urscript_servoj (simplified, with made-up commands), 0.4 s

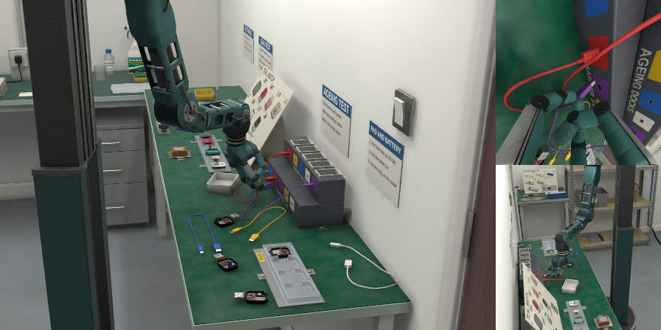R joints -56 10 72 9 -71 84, 359 299 46, 55 -12 -83, 66 -54 52, 8, tips 0 -13 151, -18 -11 99, -3 2 146. Torso joints 836. Base. Camera 294 -1477 775, 1 94 -35, 100 -1 1
servoj([-0.9697, 0.1814, 1.2651, 0.1549, -1.2412, 1.4675])
rq_move(241)
set_thumb([0.000, -0.013, 0.151])
set_index([-0.018, -0.011, 0.099])
set_middle([-0.003, 0.002, 0.146])
set_torso([0.836])
set_base([0.000, 0.000, 0.0000])

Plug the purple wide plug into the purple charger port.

servoj([-0.9799, 0.1992, 1.2454, 0.1367, -1.2354, 1.5606])
rq_move(235)
set_thumb([0.000, 0.012, 0.138])
set_index([-0.019, -0.011, 0.099])
set_middle([0.008, -0.004, 0.138])
set_base([0.000, 0.000, -0.0005])
